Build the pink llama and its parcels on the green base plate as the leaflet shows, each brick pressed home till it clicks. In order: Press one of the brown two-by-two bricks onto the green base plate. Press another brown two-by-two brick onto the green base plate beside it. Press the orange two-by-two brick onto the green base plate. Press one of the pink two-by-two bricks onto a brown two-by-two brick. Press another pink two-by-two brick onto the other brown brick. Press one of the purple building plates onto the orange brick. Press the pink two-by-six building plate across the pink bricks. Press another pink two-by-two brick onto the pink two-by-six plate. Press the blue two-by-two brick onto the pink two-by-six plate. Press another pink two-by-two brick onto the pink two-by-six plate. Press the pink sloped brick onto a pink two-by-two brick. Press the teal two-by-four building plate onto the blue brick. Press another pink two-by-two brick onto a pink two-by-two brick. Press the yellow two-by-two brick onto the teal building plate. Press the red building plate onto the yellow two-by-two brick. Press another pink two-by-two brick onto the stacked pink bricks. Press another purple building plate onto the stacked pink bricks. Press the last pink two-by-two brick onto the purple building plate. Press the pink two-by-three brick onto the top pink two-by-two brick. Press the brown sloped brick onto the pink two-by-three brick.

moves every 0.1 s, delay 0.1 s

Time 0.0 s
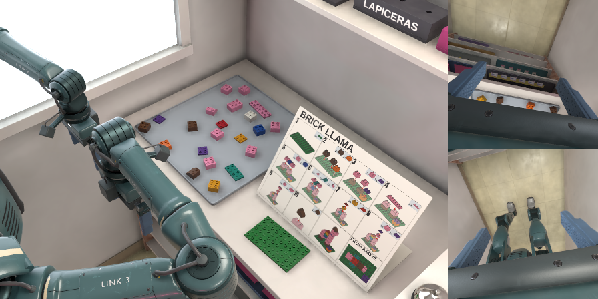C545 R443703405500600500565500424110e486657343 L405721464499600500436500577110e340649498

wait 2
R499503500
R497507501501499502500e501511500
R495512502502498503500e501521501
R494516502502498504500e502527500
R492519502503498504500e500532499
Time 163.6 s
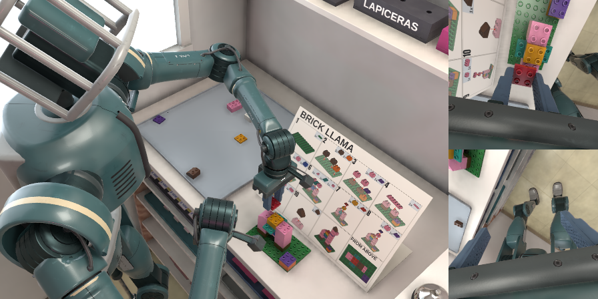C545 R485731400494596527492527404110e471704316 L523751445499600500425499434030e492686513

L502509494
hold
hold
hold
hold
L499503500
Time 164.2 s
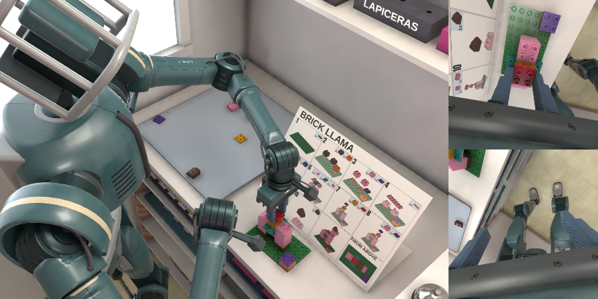C545 R485731400494596527492527404110e471704316 L525754441500600500426500433030e494688509

L499505500
hold
L500502500
hold
hold
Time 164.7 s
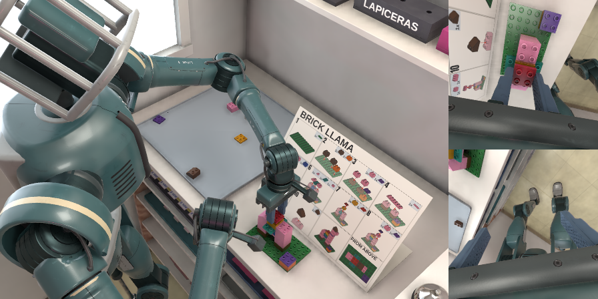C545 R485731400494596527492527404110e471704316 L524756441500600500426500433030e494689508

hold
L500502500
L500505500
L500507500
L500508501
L500510501
L500511501
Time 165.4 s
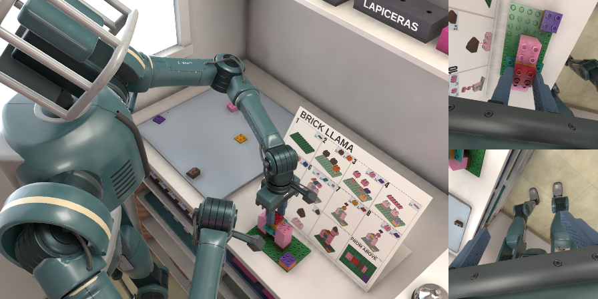C545 R485731400494596527492527404110e471704316 L524758441501600500426500433031e493690508

L500510501
hold
hold
L500506501
L500502501500500500513
L500501501
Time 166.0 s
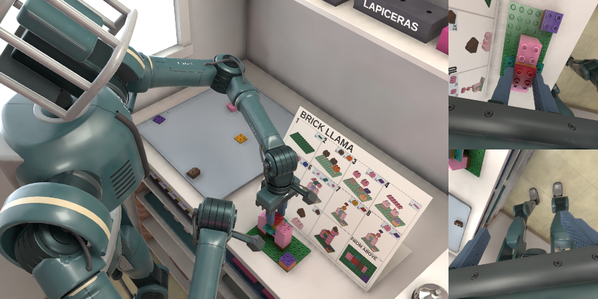C545 R485731400494596527492527404110e471705316 L524758441500600500426500433031e493690508

hold
hold
L500498500
L500491500
L500483502
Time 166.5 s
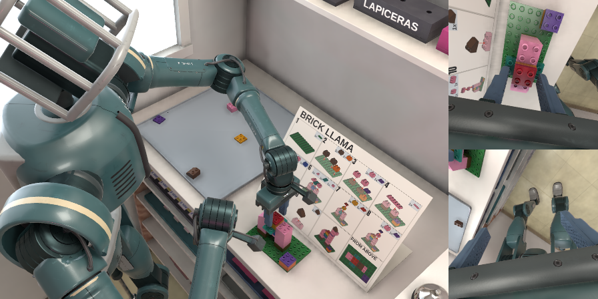C545 R485731400494596527492527404110e471704316 L524758441500600500426500433043e493690508

L498475513500499500500
L495473527500498500500
L492482542499494500500
L490495551499490499500
L490504555498486499500
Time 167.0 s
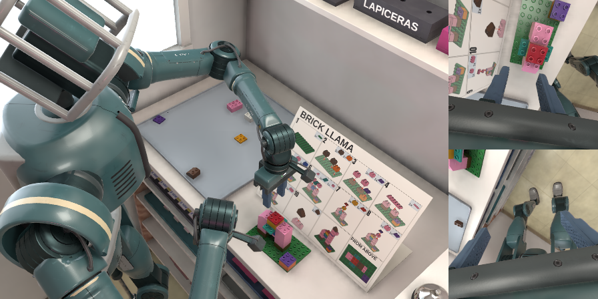C545 R485731400494596527492527404110e471704316 L522747451501600500428500430043e489684518

L490506556498485498500
L490507556498484498500
L490508556499483498500
L491508556499483497500
L491507556499483497500
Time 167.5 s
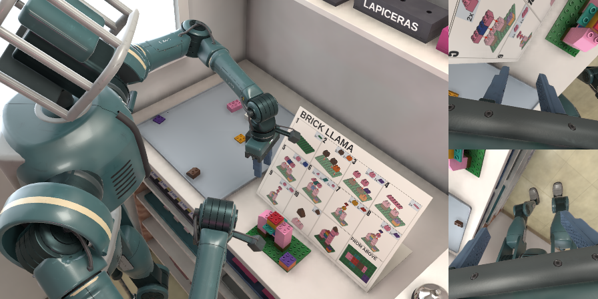C545 R485731400494596527492527404110e471704316 L517750479505600497450500413043e469681539

L490507556499483497500
L490508556499483498500
L492508557499483497500
L493507557500483497500
L494507557500483497500
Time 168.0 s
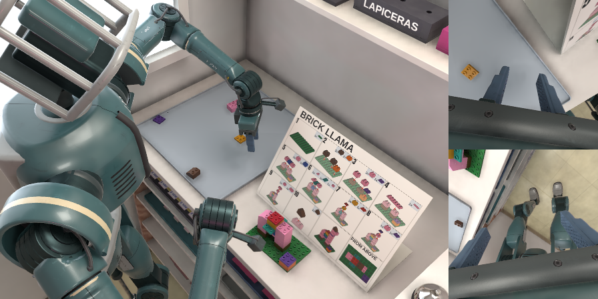C545 R485731400494596527492527404110e471704316 L512754508510599497478500402043e448675550

L496507557500483497500
L497507557500484497500
L498507558500484497500
L499507557501483497500
L500507557501483497500
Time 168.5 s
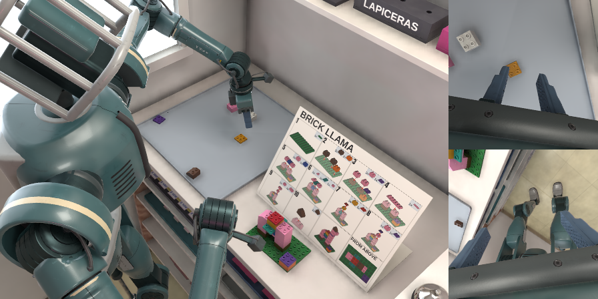C545 R485731400494596527492527404110e471704316 L510758538516599501508499400043e437669553

L501507557501483497500
L500507558501483497500
L500507558501483497500
L500507558502484497500
L501507558502484497500
